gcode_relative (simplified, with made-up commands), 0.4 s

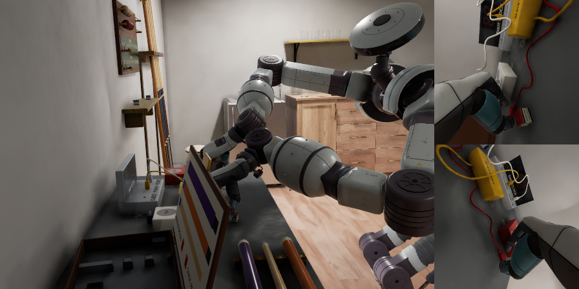R 798 -3 31, 29 -48 -83, 91 42 7, 13, tips 21 34 153, 23 80 154, 9 54 92. L 736 458 31, 4 72 -70, -100 -2 -8, 14, tips 21 -34 153, 23 -82 155, 9 -55 92. Base. Camera 652 1478 441, 7 -98 -20, -100 -7 -4

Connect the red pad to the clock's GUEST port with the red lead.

T1 G91 G1 X0.6 Y0.0 Z-8.9 A0.0 B0.0 C0.4 S13.7
T1 M100 (index) -0.5 1.4 0.6
T2 G91 G1 X-0.4 Y-0.4 Z-8.8 A0.0 B0.0 C0.0 S13.9
